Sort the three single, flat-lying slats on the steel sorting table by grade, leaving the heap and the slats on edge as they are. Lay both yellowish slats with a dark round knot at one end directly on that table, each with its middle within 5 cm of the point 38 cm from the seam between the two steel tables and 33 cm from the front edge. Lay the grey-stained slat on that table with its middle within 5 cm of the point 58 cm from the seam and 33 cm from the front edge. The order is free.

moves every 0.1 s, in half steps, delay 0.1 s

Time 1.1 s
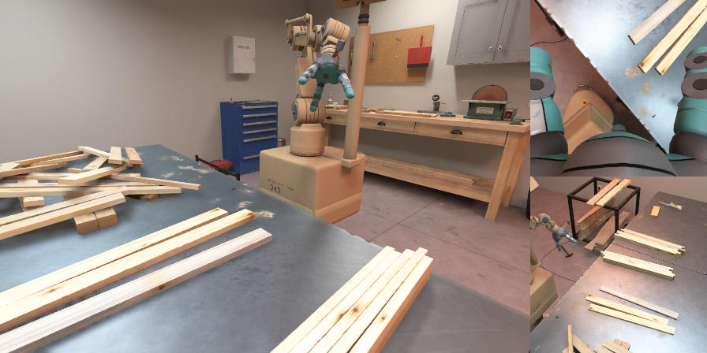C518 R540508462477581446409503542133t500420620i570540620m430540620e538452599

hold
R487504494501500502500t500504500i497498500m503498500
R467512485500500504500t500507500i494496500m506496500
R444520474500498507500t500510500i491495500m509495500
R425526467500498512500t500511499i491495499m509495499
R412530461500498514500t500511499i491495499m509495499
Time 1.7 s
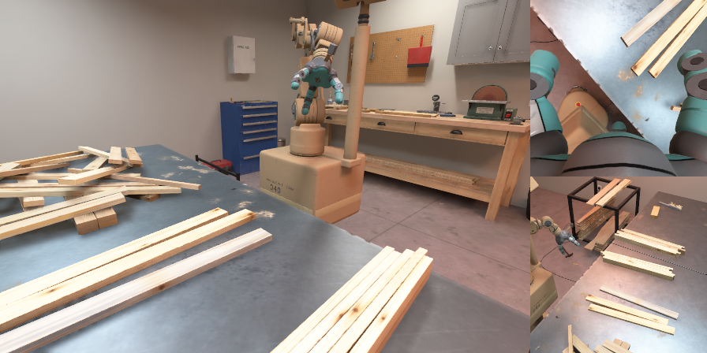C518 R534511459476580446409500541127t500426620i564537620m436537620e542450596

R406532460500498514500t500511499i491495499m509495499
R403532459500498514500t500511500i491495500m509495500
R405532458500498514500t500511500i490494500m510494500
R404534456501500516500t500512500i489494500m511494500
R404534456501500516500t500512500i490494500m510494500
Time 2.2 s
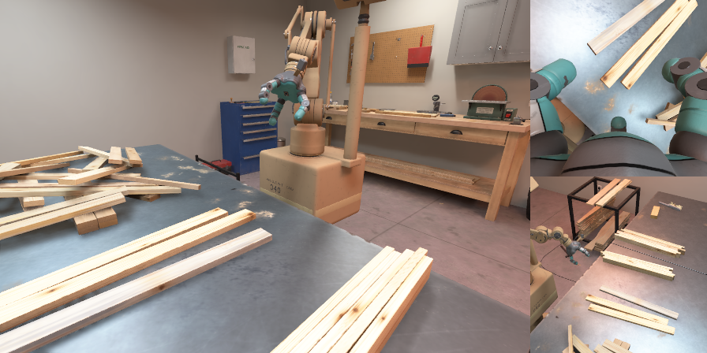C518 R506521447466576445409487539093t500444619i549529620m450529620e550443577

R405532458500498514500t500512500i490494500m510494500
R405532458500498514500t500503500i496498500m504498500
R405534458501498516500t500512497i484491495m516491495
R407536457501498516500t500501500i499499500m501499500
R407536457501498516500t500503500i497498500m503498500
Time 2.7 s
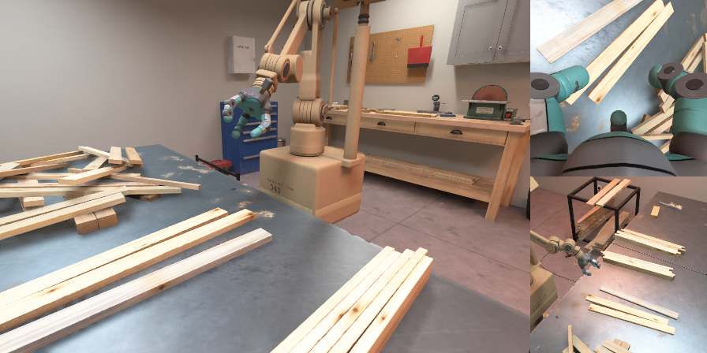C518 R483529437457571444411476538069t500455619i539523619m461523619e543439551

R407538457500498519500t500506499i492495498m508495498
R408542459501498516500t500515495i481489492m519489492
R408544459501498513500t500501500i498499500m502499500
R409546460500498512500t500495502i506504502m494504502
R412550461499500510500t500491503
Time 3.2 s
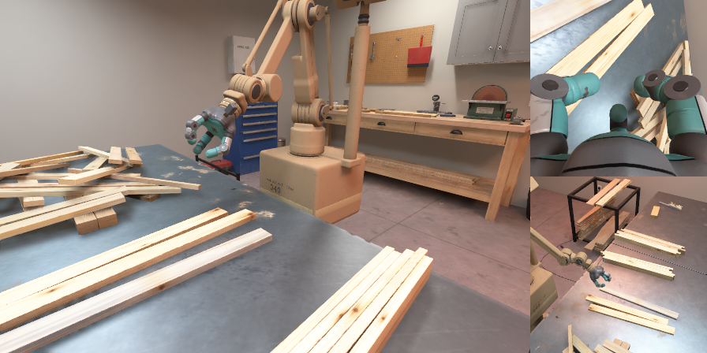C518 R455541424448564444414462535043t500466617i526515616m474515616e529444527

R414552462500500507500
R418552464500498507500i504502501m496502501
R428550468500498507500
R435546472500500507500
R447540476501500506500
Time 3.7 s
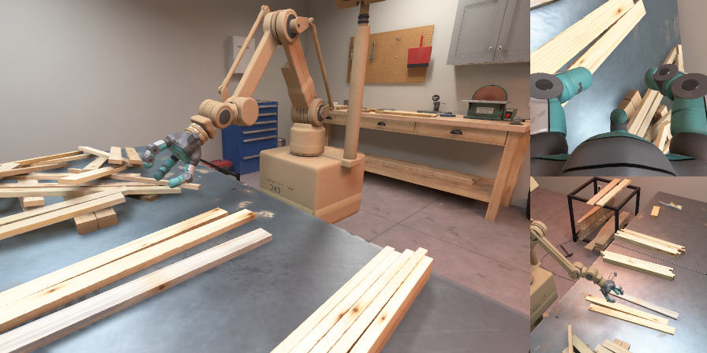C518 R433555414444560443417456535062t500459619i536521619m464521619e512457510

R458532482500500504500
R475518490
R491506496
hold
hold
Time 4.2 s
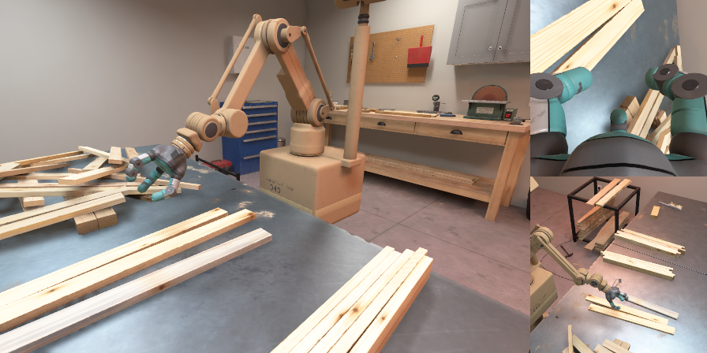C518 R425562411443559443418454535062t500459619i536521619m464521619e505465503

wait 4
R503498501
hold
R500498500
hold
R500500500
R501510502e500510500
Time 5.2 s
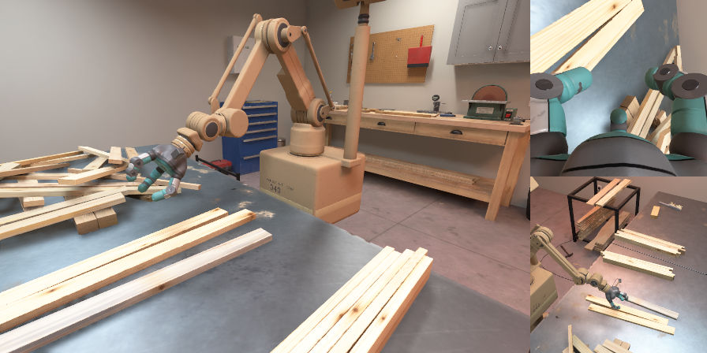C518 R425561411443559443418454535062t500459619i536521619m464521619e505464503

R500526500e500526500
R500540500e499540498
R500550500e498548497
R500550500e498548497
R500544500e499542498
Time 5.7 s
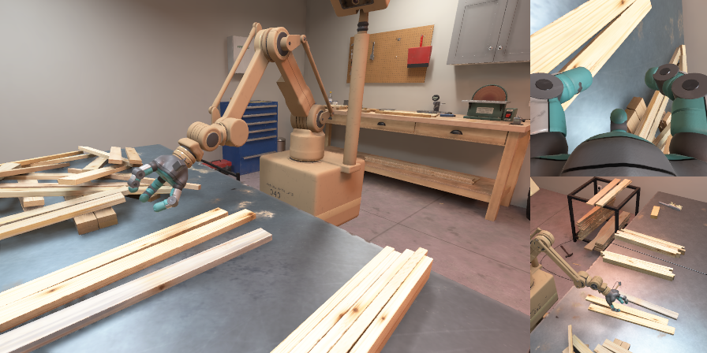C518 R425570411443559443418454535062t500459619i536521619m464521619e505472503

R501536502e501538502
R501536502e501540502
R500536500e502540503
R500524500e503532505
Re503514505
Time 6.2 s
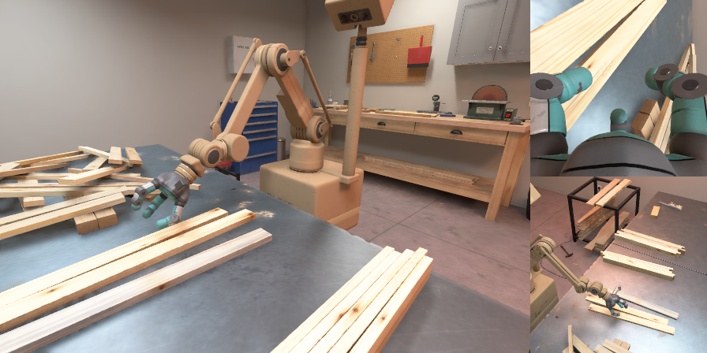C518 R425580411443559443418454535062t500459619i536521619m464521619e505484503

R501500502
hold
hold
hold
R495512496
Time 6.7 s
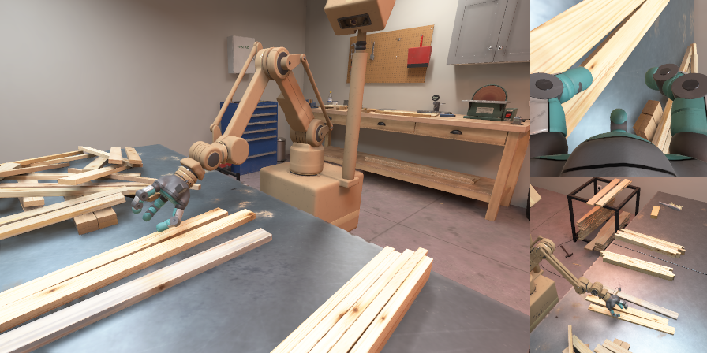C518 R425582411443559443418454535062t500459619i536521619m464521619e505485504

R490524492
R489530490
R492528495
R496524498
R497516499
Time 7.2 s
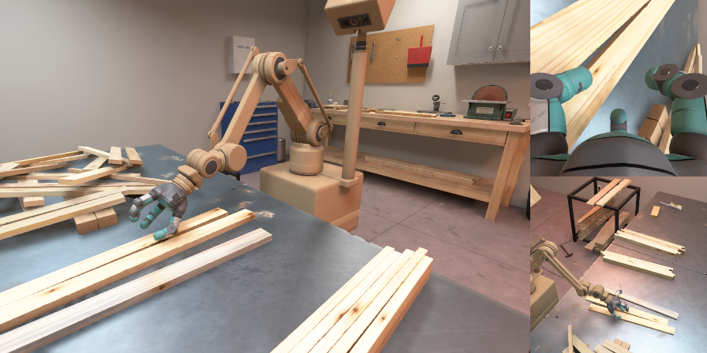C518 R423588409443559443418454535062t500459619i536521619m464521619e502490500

R494508506
R487502513
R483500518
R481500519501498502500
R480500517
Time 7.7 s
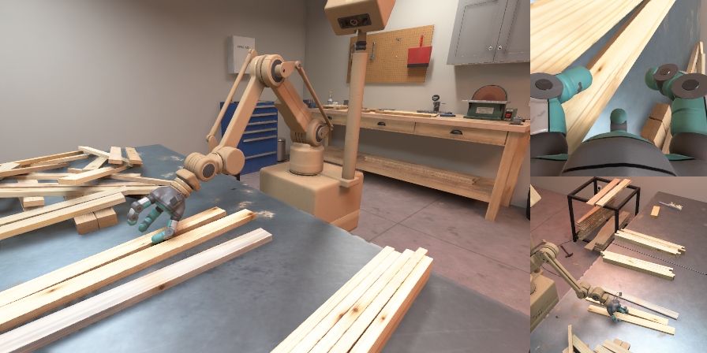C518 R421590411443559443418454535062t500458619i536521619m464521619e500491500

R480500517500500500500
R482500516
R485498514
R491486508t500499500
R494474499t500499501
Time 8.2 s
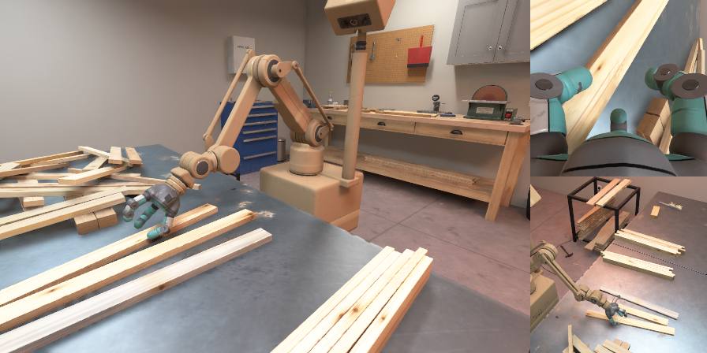C518 R416590416443559442418454534063t500458619i536521619m464521619e498491502

R493472481499496498500
R483480466497492495500
R476494458495490496500
R476502458495490496500t500501499
R479504463495490496500
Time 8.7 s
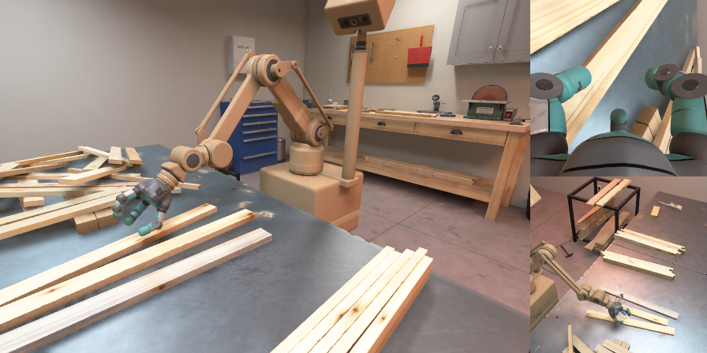C518 R412585410447559439415457531063t500457620i536521619m464521619e497492503

R483504473495492496500
R490502485
hold
hold
hold
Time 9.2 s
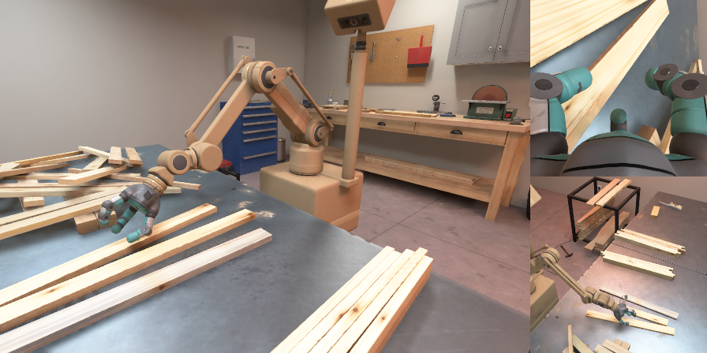C518 R408586403452559435413460527063t500458619i536521619m464521619e494496501

R504518502
R505534504500502500500
R503538501
R501530502
R501516502
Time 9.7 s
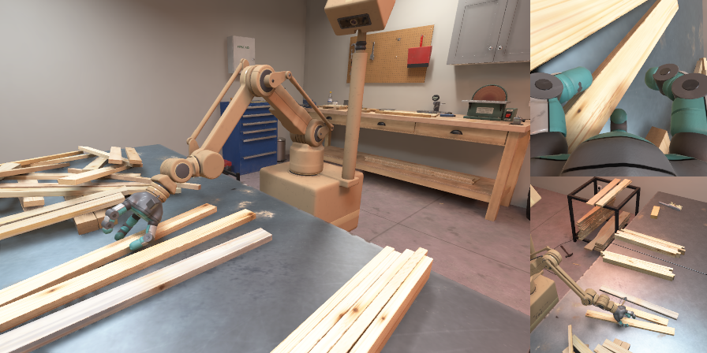C518 R409593404452559435413460528063t500458619i536521619m464521619e493499499

hold
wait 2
Rt500503500i498499500
R500500500t500506500i494497500
Rt500509500i492495500
Ri494497500
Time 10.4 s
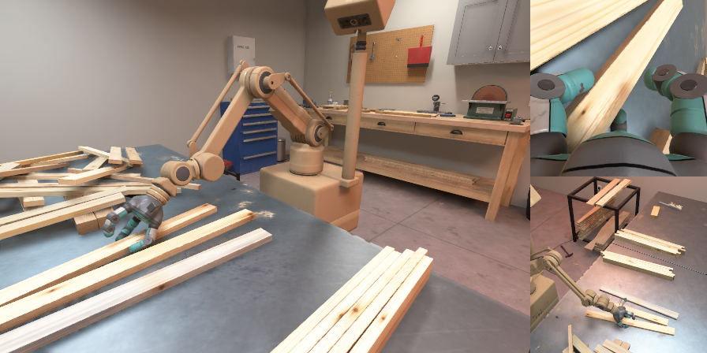C518 R409594404452559435413460528059t500462619i534519619m464521619e492500498

Rt500504498i493496497m510494497
Rt500513492i483490488m523487488
Rt500521486i475486478m532482477
Ri479488482m530483478
Rt500523487i487492490m531482477
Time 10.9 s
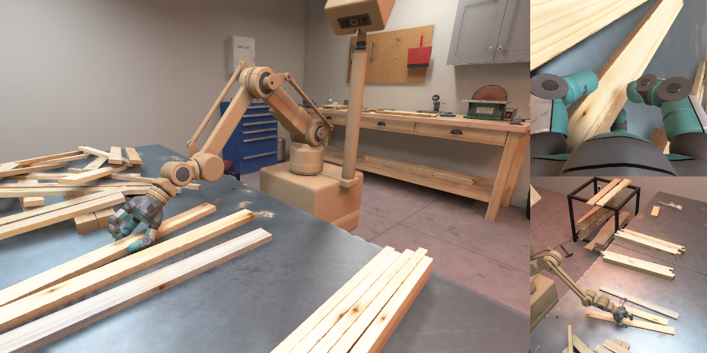C518 R409595404452559435413460528043t500465618i518510611m466520619e492501498

Ri498499502
Rt500522488i502501507
hold
R501500502i501500501
Ri498499497
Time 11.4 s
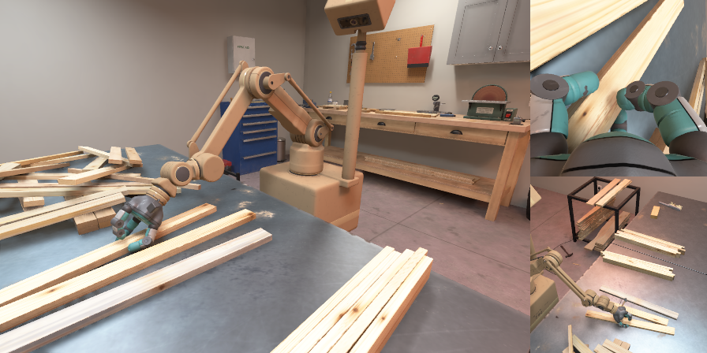C518 R409595404452559435413460528035t500466618i508505608m466520619e492501498

R500490500
R500476500
R501464502i500500501
R501456502
R501454502
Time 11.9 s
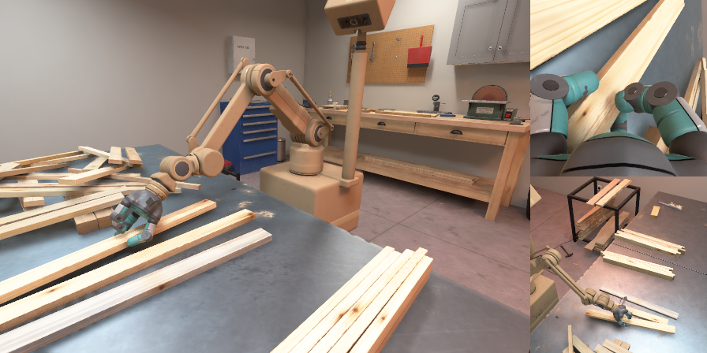C518 R409589404452559435413460528034t500466618i507504605m466520619e493498499

R501458502
R500470500
R500486500
hold
hold
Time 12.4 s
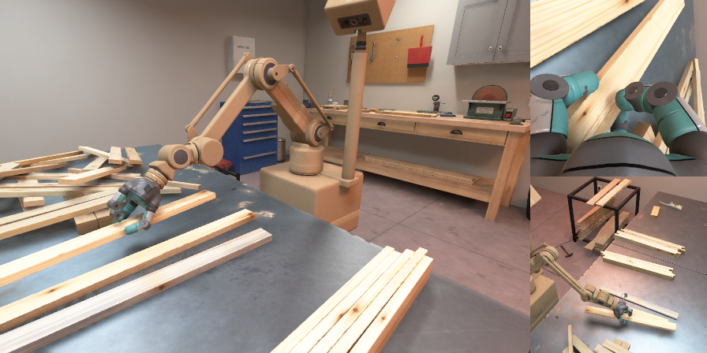C518 R409582404452559435413460528034t500466618i507504606m466520619e496494502

R525496491500502500500
R551494480500504500500
R573492470500506500500
R586494467500506500500
R593494463500506500500
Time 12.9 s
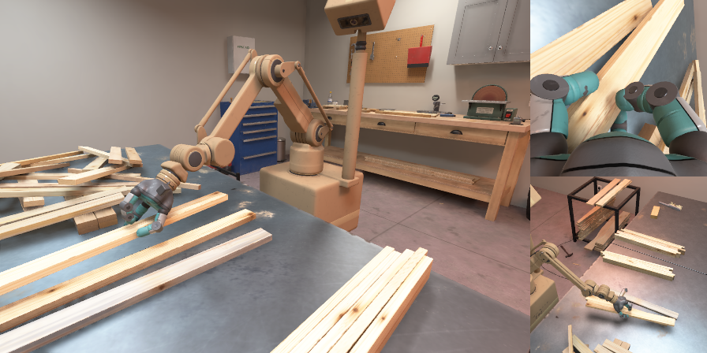C518 R418582400450559436414460531034t500466618i507504606m466520619e500491500

R596492461500506500500
R596494461500508500500
R595492464500508500500
R594492462500506500500
R596494461500506500500
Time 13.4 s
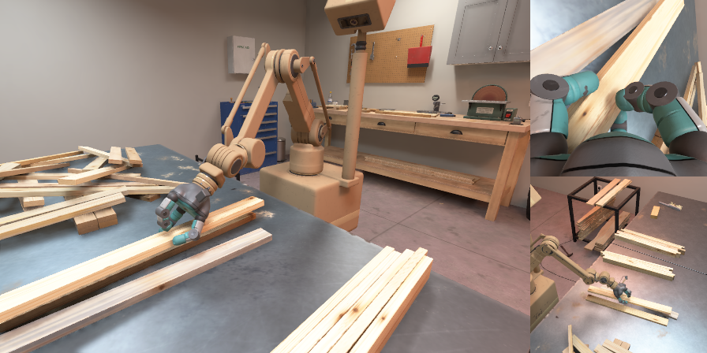C518 R446580389445559440416460537034t500466618i507504606m466520619e513488496

R596498461500506500500
R596500461500506500500
R594500462500506500500
R596502461500508500500
R596502461500508500500
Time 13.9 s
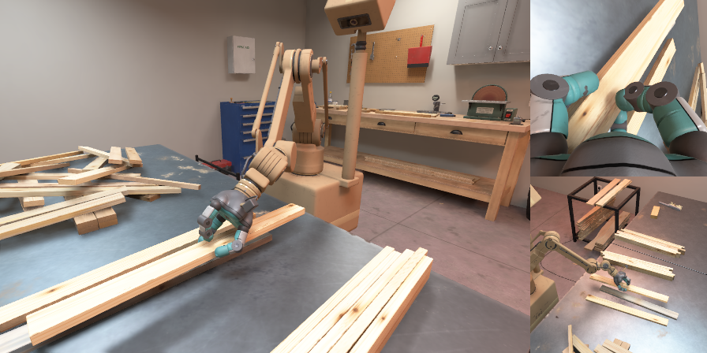C518 R472580378442559444419459542034t500466618i507504606m466520619e525488490

R594502462500506500500
R595502464500506500500i500500499m532483477
R593504463500506500500m532483477
R580518469500506500500m532483477
R561532476m532483477
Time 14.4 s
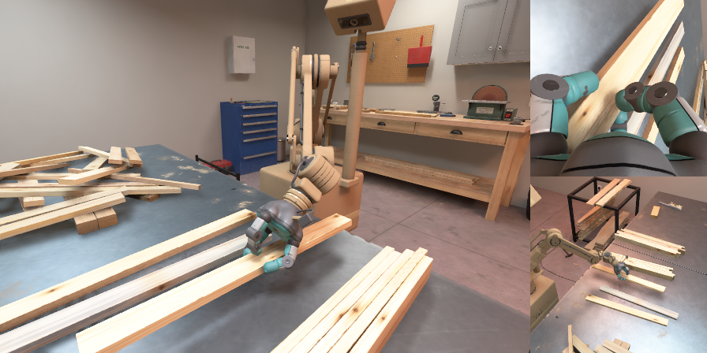C518 R498582367438559448422459547034t500466618i507504605m466520619e537493483

R534542486m532483477
R512546497m532483477
R503542501m532483477
R501530502m532483477
R501514502m532483477
